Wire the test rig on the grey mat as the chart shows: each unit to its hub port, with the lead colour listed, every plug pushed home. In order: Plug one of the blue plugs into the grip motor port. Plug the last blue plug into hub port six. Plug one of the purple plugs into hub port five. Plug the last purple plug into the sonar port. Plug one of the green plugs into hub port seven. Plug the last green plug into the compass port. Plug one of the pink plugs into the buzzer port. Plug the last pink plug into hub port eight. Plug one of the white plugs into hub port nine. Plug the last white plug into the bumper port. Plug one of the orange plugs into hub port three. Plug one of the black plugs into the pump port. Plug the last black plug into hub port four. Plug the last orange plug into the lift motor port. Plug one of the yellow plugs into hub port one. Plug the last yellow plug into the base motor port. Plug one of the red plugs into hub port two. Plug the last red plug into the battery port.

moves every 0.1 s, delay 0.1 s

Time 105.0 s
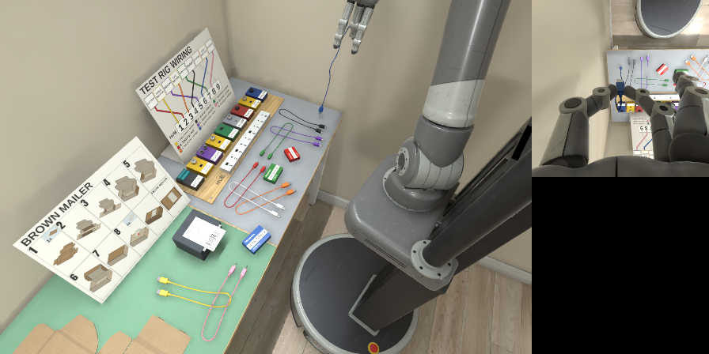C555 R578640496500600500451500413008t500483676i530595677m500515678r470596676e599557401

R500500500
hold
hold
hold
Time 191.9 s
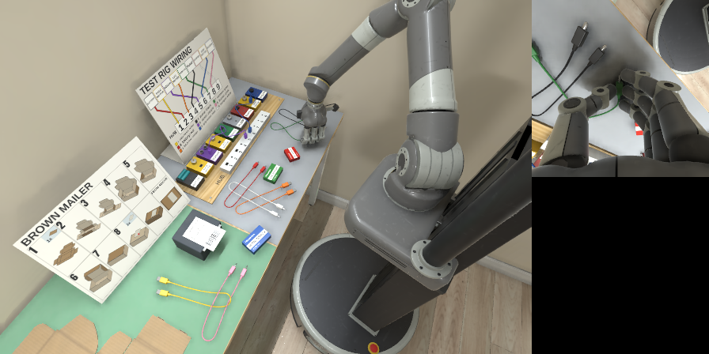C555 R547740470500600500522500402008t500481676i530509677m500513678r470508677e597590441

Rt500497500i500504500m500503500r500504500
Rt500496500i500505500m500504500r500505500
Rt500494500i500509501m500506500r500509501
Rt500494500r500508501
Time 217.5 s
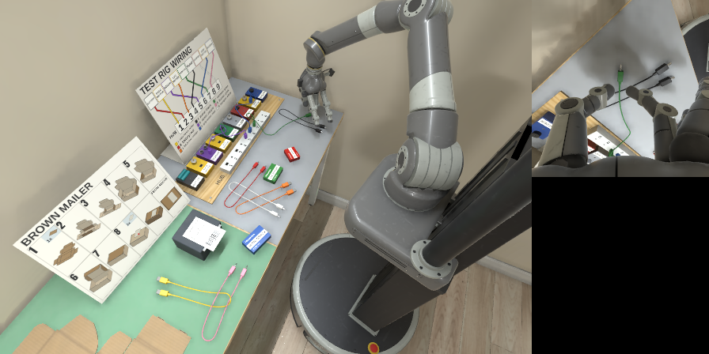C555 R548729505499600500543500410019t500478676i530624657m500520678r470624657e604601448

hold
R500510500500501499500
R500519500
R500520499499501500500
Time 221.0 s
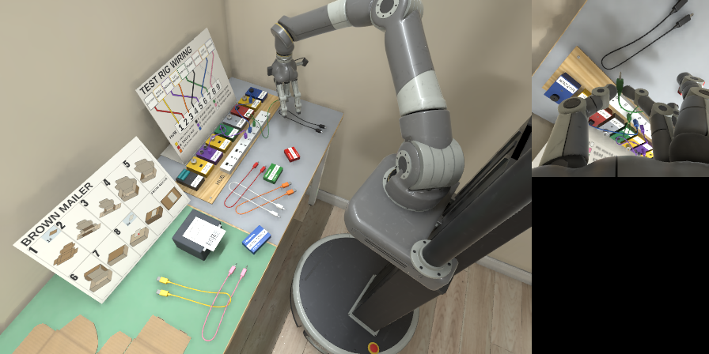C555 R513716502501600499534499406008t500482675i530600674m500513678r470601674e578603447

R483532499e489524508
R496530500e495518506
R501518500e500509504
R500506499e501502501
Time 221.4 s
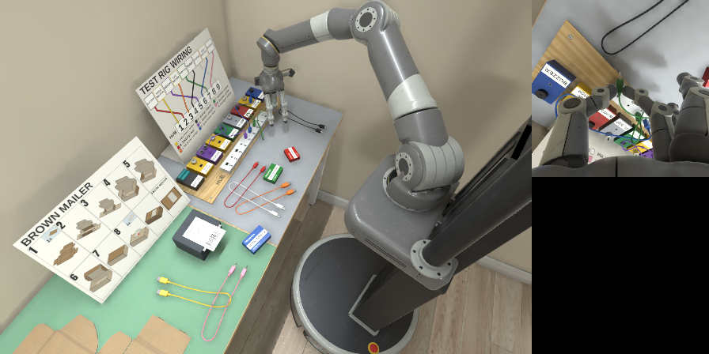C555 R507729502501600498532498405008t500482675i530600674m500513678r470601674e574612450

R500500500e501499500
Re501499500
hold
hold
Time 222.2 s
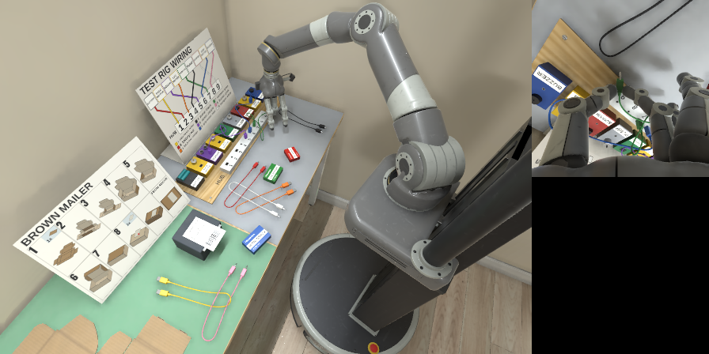C555 R507733502502600500532500405007t500482675i530600674m500513678r470601674e572613449

R500505500505500484500
R500504500506500482500
R500503500506500482500
R499502500506500482500
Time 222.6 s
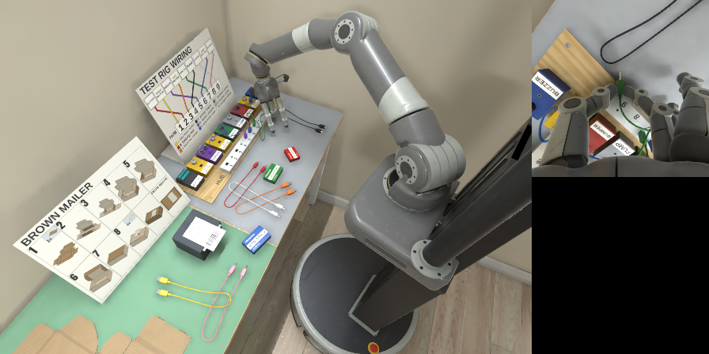C555 R508734502525596509533500405006t500483675i530600674m500512678r470601674e555617444

R499504500507500481500
R499505500507500481500
R498505499506500482500
R498506499505500484500
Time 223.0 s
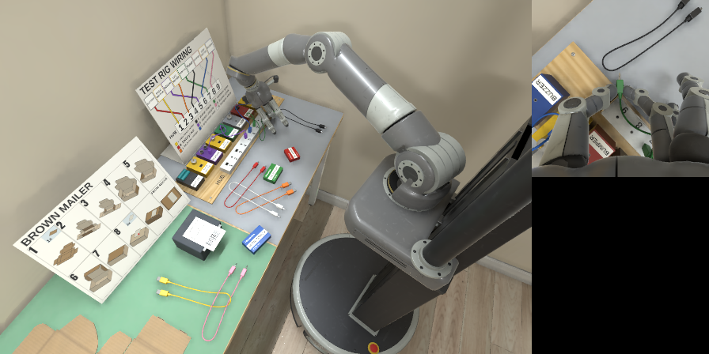C555 R508736502549585517532500405007t500483675i530600674m500513678r470601674e539629436

R498505499504500489500
R498504498503500494500
hold
R500500500
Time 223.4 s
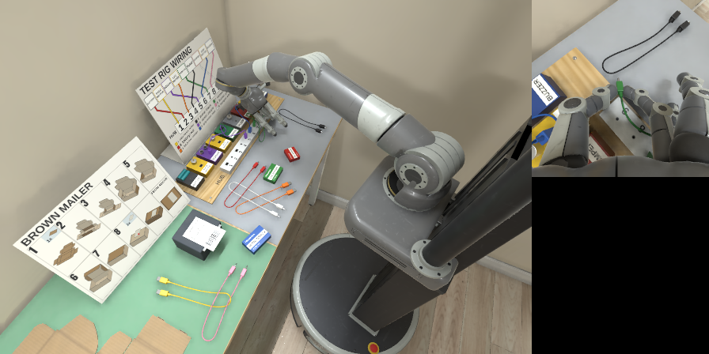C555 R507737502560577521532500405007t500483675i530600674m500513678r470601674e533637433

R502494501500500501500
R505487502499500503500
R506480502498500508500
R504478501496500511500e527461512
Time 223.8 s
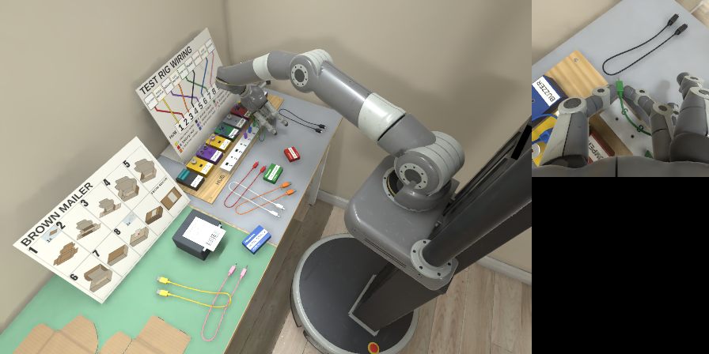C555 R508735502559578520532500405007t500483675i530600674m500514678r470600674e535633433

R502484500497500507500e519478509
Re507493502
hold
hold
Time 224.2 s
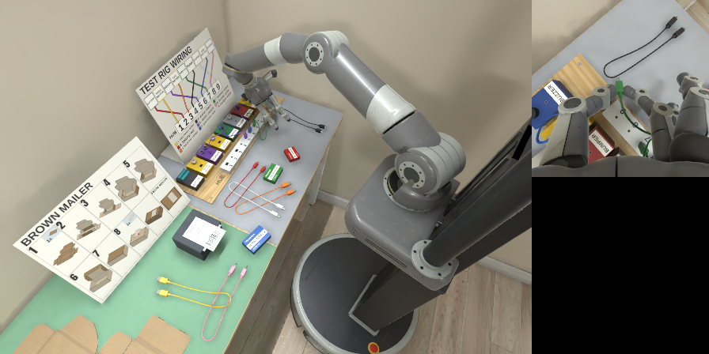C555 R509729502551584518533500406007t500483675i530600674m500514678r470600674e542622437

hold
R505487495497500508500t500506498i500502499m500489495r500501499
R509473488494501516500t500513495i500504498m500478490r500503498
R512462480493504523500t500521491i500502499m500467482r500501499
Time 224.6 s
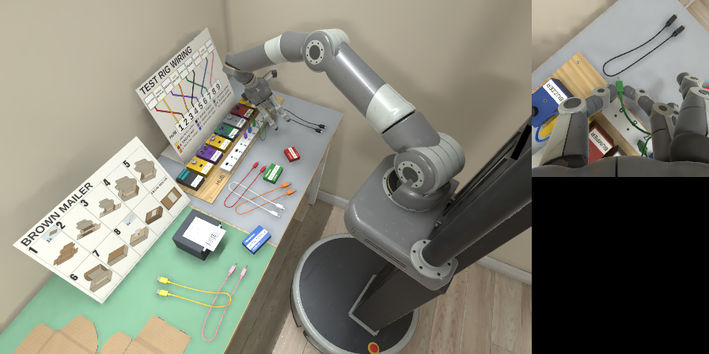C555 R510725501544588515533500406007t500483675i530601673m500513678r470601674e551611439

R508464471491507527500t500523489i500497501m500466480r500498501e564439499
R495475461490514527500i500495503r500495502e555453495
R484488452491521526500i500495503m500466480r500495503
R477496449492524525500i500496502r500496502
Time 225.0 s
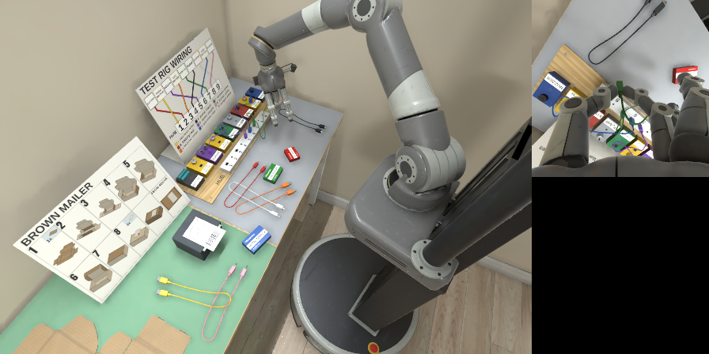C555 R510713486509600500517499401005t500484675i530599674m500513678r470599674e574590437

R474498449493524525500
R467499460496522523500
R458500475498519519500
R451501494499514514500
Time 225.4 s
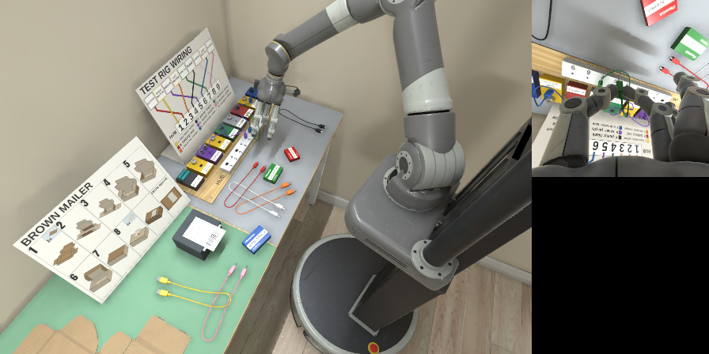C555 R496712467474596497484492402005t500484675i530595676m500513678r470596676e582584435

R450501509499510509500
R450500517499508506500
R452501518500507505500
R461510514501505504500
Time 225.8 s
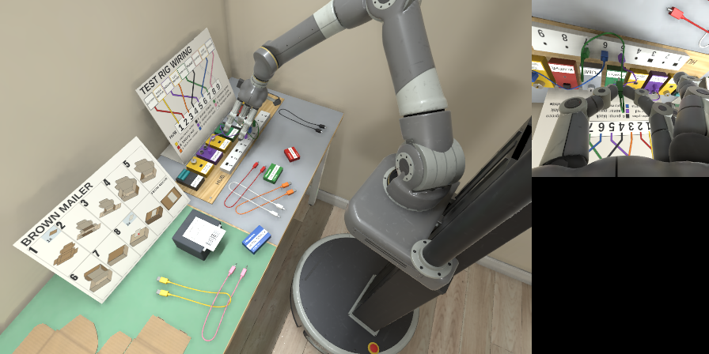C555 R474712471462593500470488405005t500484675i530595676m500513678r470596676e571591438

R473520510501503503500
R486525506500502502500i500499501m500466481r500499501
R494525503
R498516501
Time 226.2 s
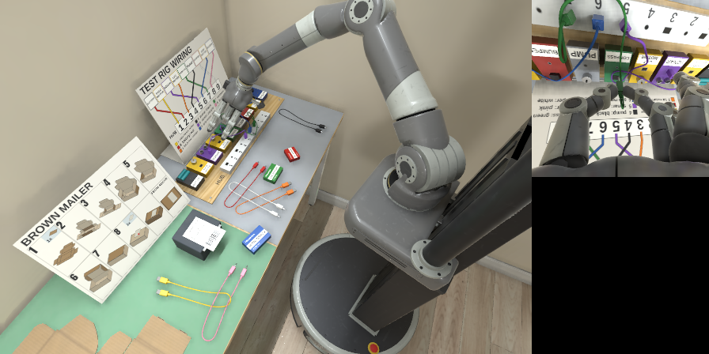C555 R464721475459591502466487407005t500484675i530595676m500513678r470596676e564601441

hold
R501500500
hold
hold
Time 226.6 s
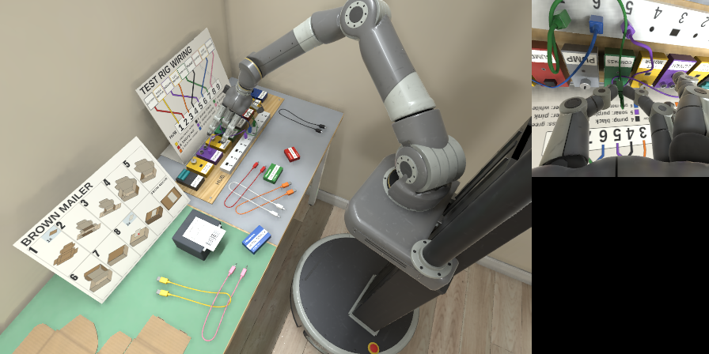C555 R463724475459591502466487407005t500484675i530595677m500513678r470595677e564601441

R500505498502500501500
R500510496504500503500
R496507498
R493502501501500501500
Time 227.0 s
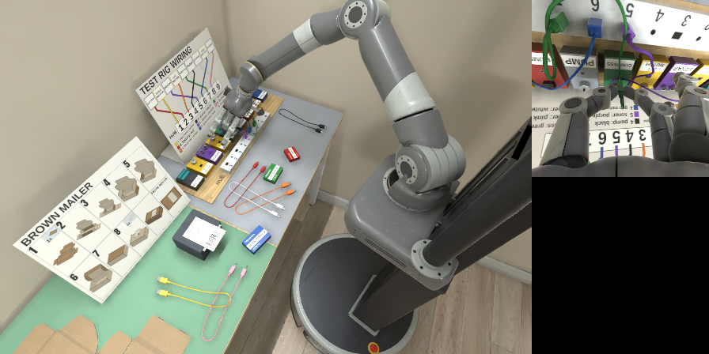C555 R463726474457590505467489406005t500484675i530595677m500513678r470595677e563601441

R491500503
R490499504
R489498505
R490499505
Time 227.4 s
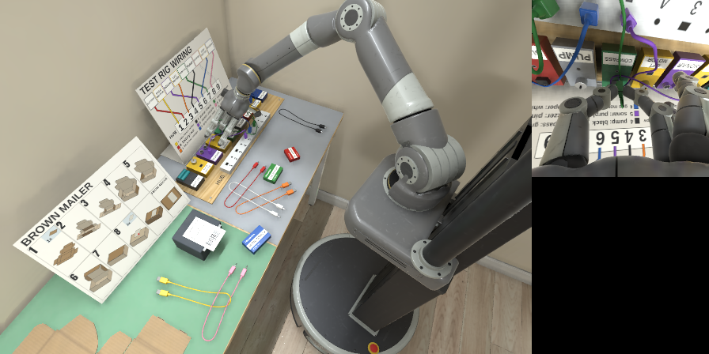C555 R459726475456590506467490406005t500484675i530595677m500513678r470595677e560604441

R490499505
R490499505
R491497504
R493494503501499500500
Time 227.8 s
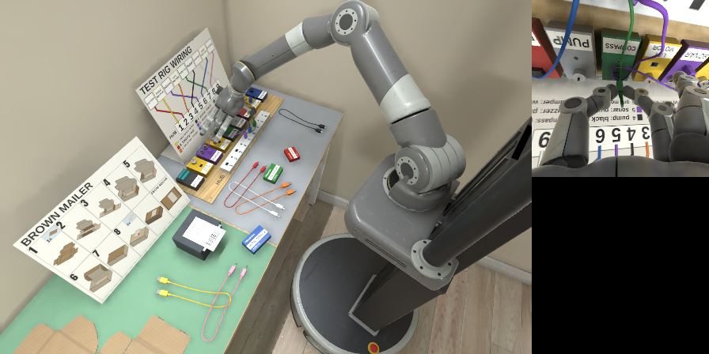C555 R454726477457590505467490406005t500484675i530595677m500513678r470595677e558606441

R497486501501497501500
R501480500500495501500
R507479500500488500500
R510482498500480500500
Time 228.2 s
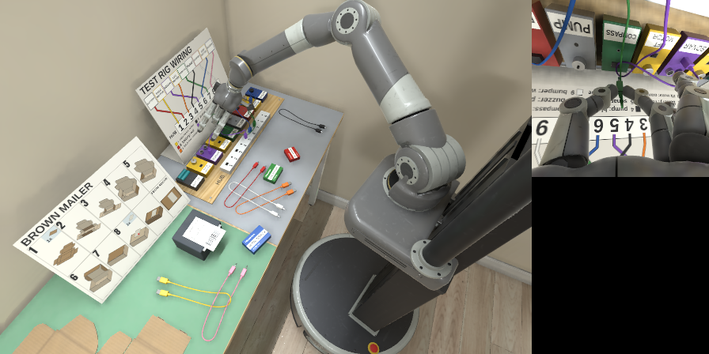C555 R454719478456590503473490404005t500484675i530595677m500513678r470595677e562605442

R512489497499472500500e527524521
R514495497499466499500e526539525
R514502499500464500500e518547523
R512507499500466500500e506548517
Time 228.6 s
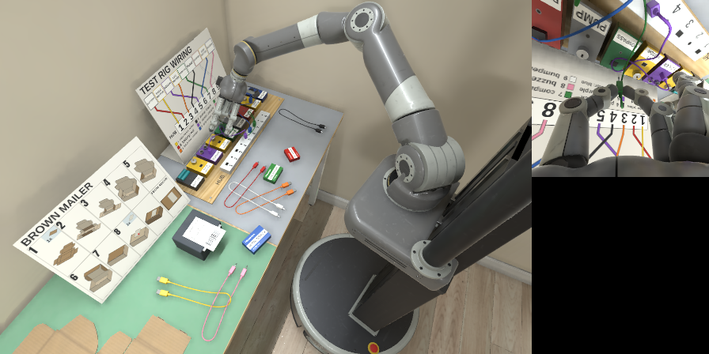C555 R459715476459590484518491402005t500484675i530595677m500513678r470595677e572618451

R509513499499474500500
R506517499499484500500
R503518499499492500500
R500516499
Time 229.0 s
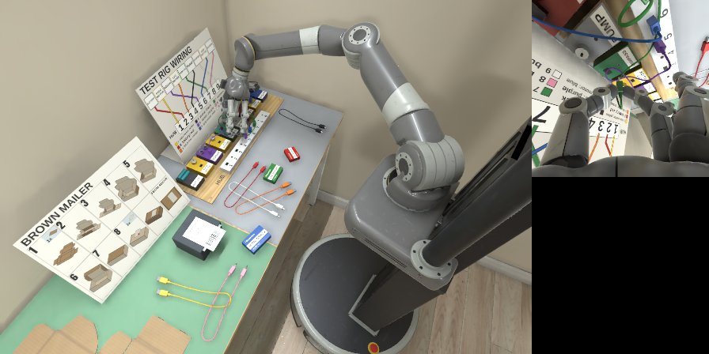C555 R463720476467590471550490414005t500484675i530594677m500513678r470595677e570630453

R499510500500500499500
hold
hold
hold
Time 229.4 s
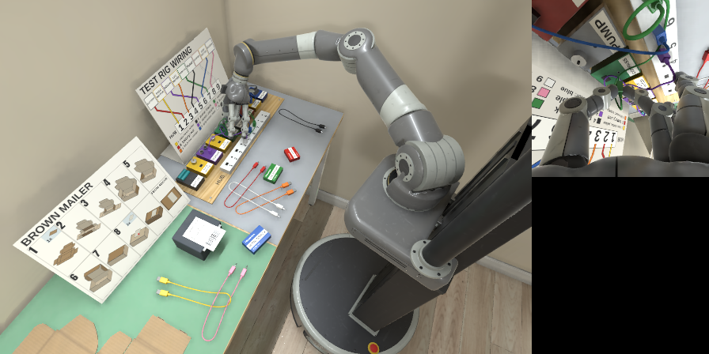C555 R463724475468590470550490414005t500484675i530594677m500513678r470595677e569632453

R502490500500505500500
R503480500500511500500
R504479502500519500500
R504485503500526500500
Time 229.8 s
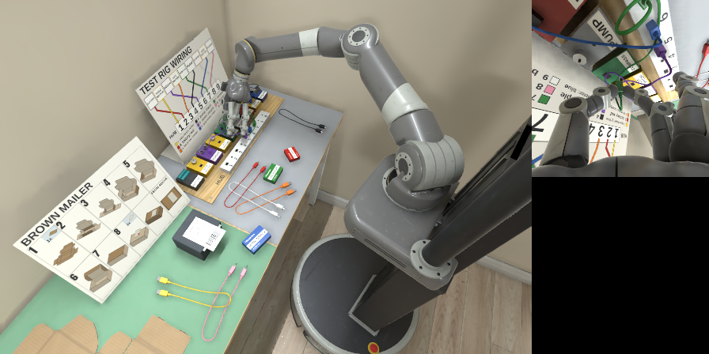C555 R464718476464590475540490409005t500484675i530595677m500513678r470595677e574624453

R504492503500527501500
R504496502500526501500
R503499501499528500500e499467488
R502501501499530500500e485457479
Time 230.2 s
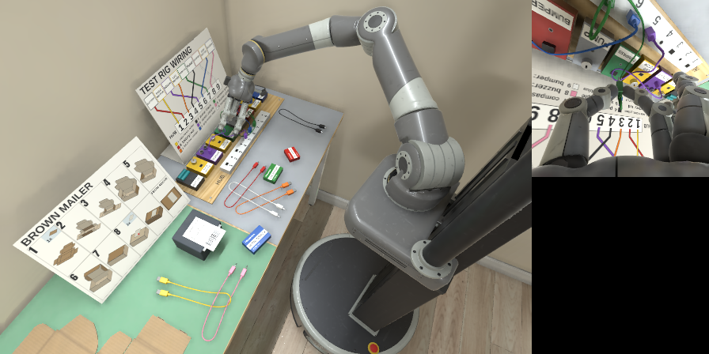C555 R465715477457590491499490401005t500484675i530594677m500513678r470595677e579611450

R502503502500528500500
R502506501501523500500
R501512501500516500500
R500516499500510499500
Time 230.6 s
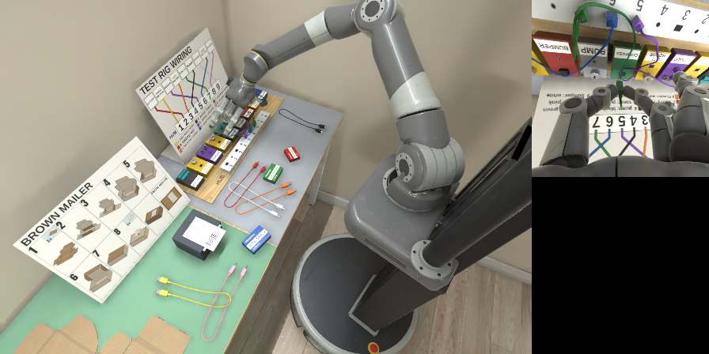C555 R466718478456589508462489408005t500484675i530595677m500513678r470595677e571599442

R499516496500505499500
R497512493
R496506491
R495502490
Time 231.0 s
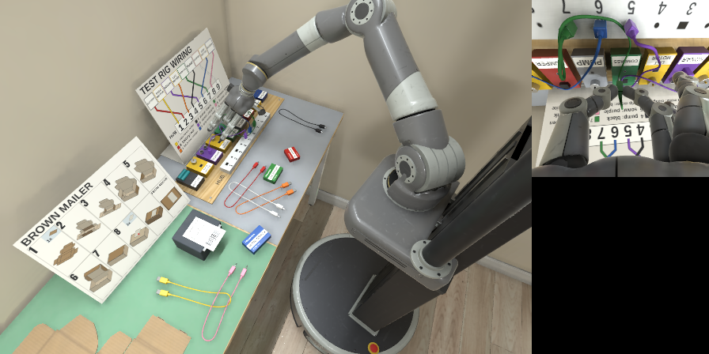C555 R465724476457590510455489411005t500484675i530594677m500513678r470595677e566600441

R496499493
hold
hold
hold
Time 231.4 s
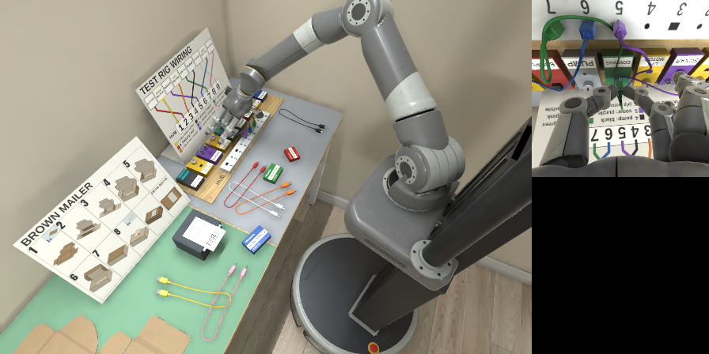C555 R464724474457590511455489411005t500484675i530594677m500513678r470595677e565599440

R499505498500506500500
R499508497500511500500
R500507498501507500500
R504504503
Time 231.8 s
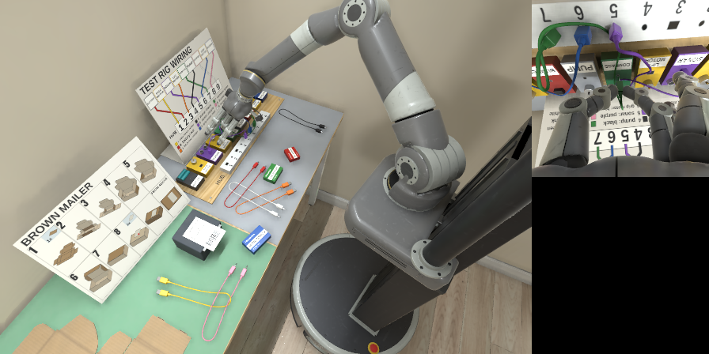C555 R463726473458590515447489416005t500484675i530595677m500513678r470595677e559597436

R508502507
R510501508
R510500507
R511500508
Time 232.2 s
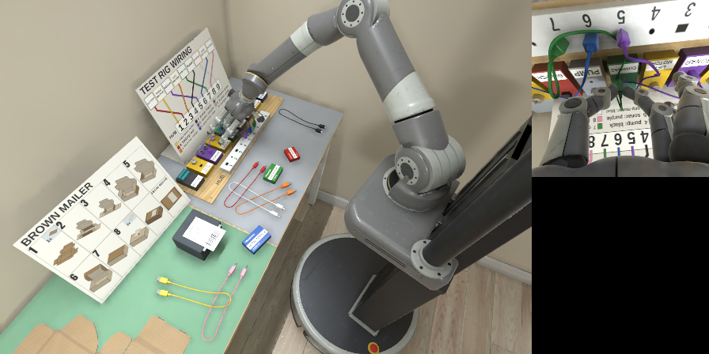C555 R467727476459590515447490416005t500484675i530594677m500513678r470595677e562597437

R511500508
R511500508
R509499507
R508497506
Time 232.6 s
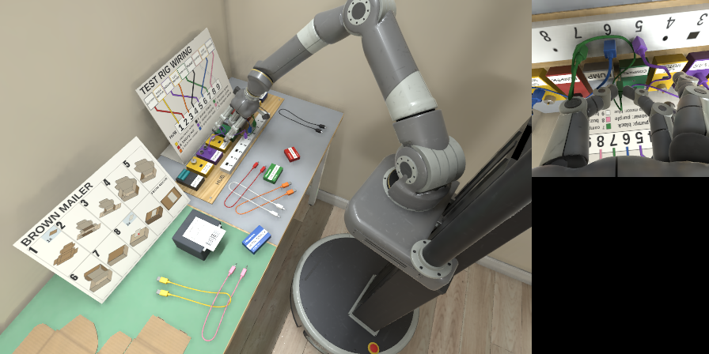C555 R472727480459590515447490416005t500484675i530594677m500513678r470595677e566597439

R504490503
R500483500
R494484496
R489488493
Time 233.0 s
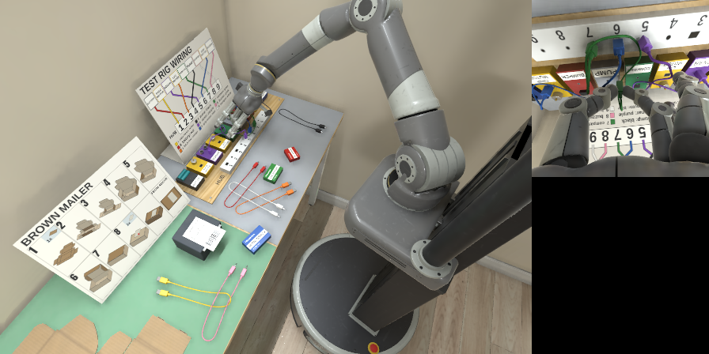C555 R473723481459590515447490416005t500484675i530595677m500513678r470595677e569595439

R486495491
R485499490
R484501488
R485503489500501500500
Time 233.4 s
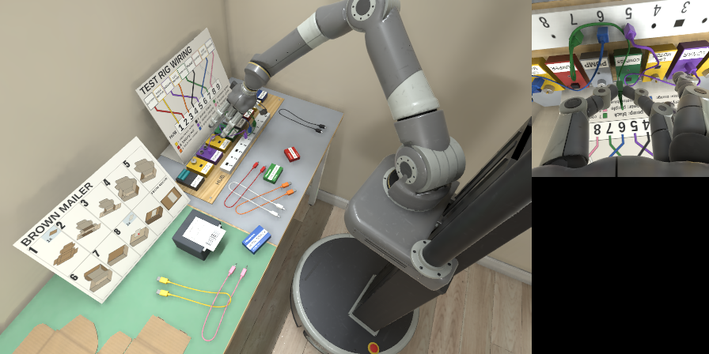C555 R467720477459590515447490416005t500484675i530595677m500513678r470595677e563594436

R491508494
R497512498
R500509500
hold
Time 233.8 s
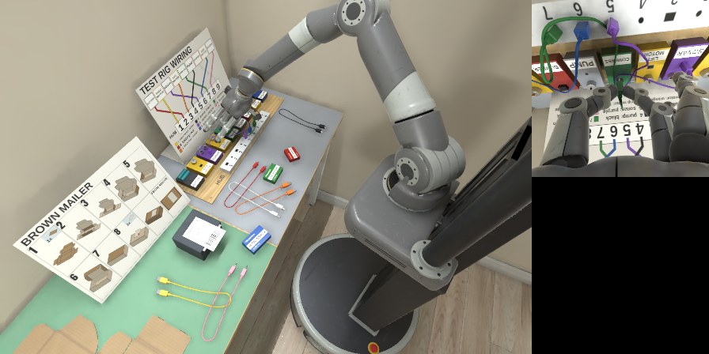C555 R463724474459590516446490416005t500484675i530595677m500513678r470595677e559596435

hold
hold
hold
R500505500
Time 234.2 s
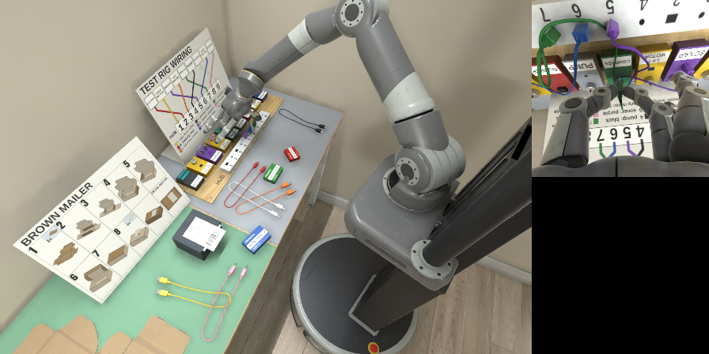C555 R463724474459590516446490416005t500484675i530595677m500513678r470595677e559596435

R500509500499499500500
R500509500
R500507501
R500506500
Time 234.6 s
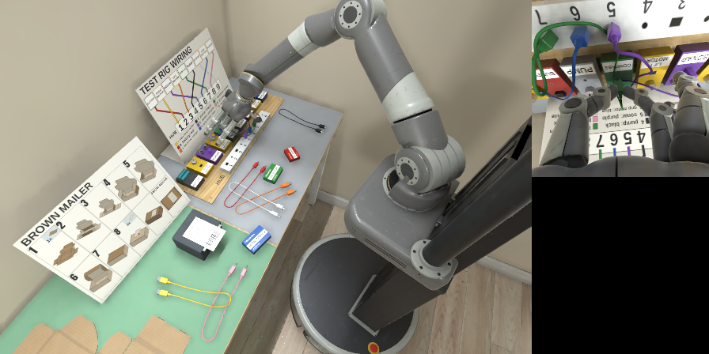C555 R463728474459590514447489416005t500484675i530595677m500513678r470595677e559598437

R500506500
hold
hold
hold
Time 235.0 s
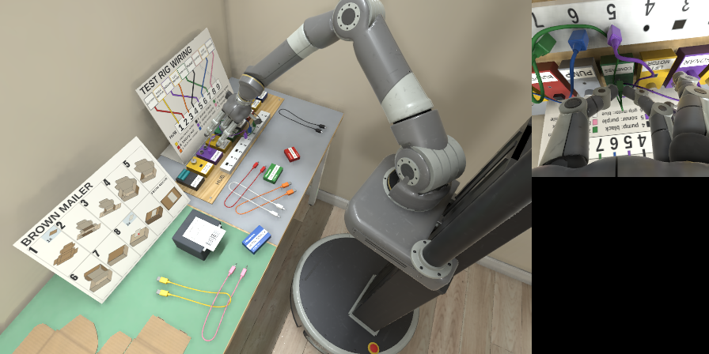C555 R463729474459590514447489416005t500484675i530595677m500513678r470595677e559599437

R500504500
R500508500
R500510500
R500511500
